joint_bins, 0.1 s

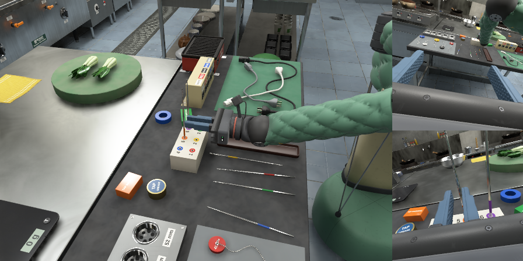R joints 106 -5 123 121 55 -41 30, 483 -829 130, 1 -100 -1, -100 -1 0, 16. L joints 52 39 -29 108 120 -60 140, 750 103 323, 2 -99 -11, -100 -2 -1, 110. Torso joints 564. Camera 1167 -630 677, -75 -20 -63, -25 97 -1

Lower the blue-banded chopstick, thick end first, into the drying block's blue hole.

138 123 132 129 131 145 118 37 128 128 128 128 128 128 128 255 128
